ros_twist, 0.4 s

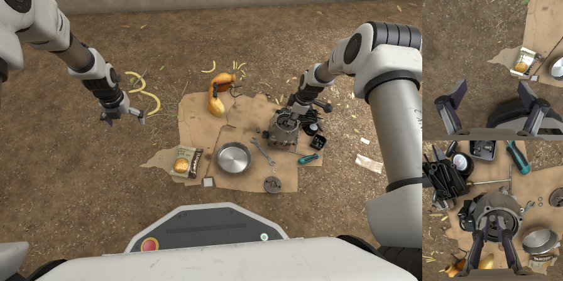R 614 -378 150, 0 0 -100, -91 42 0, 16. L 563 248 271, 0 0 -100, 0 -100 0, 96. Camera 120 -6 900, 49 -4 -87, -8 -100 0

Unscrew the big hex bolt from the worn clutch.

right_twist: {linear: {x: -0.014, y: -0.001, z: 0.000}, angular: {x: 0.01, y: 0.00, z: 1.81}}
right_gripper: {position: 0.010}
left_twist: {linear: {x: 0.000, y: 0.001, z: 0.000}, angular: {x: 0.00, y: 0.00, z: 0.00}}
left_gripper: {position: 0.096}
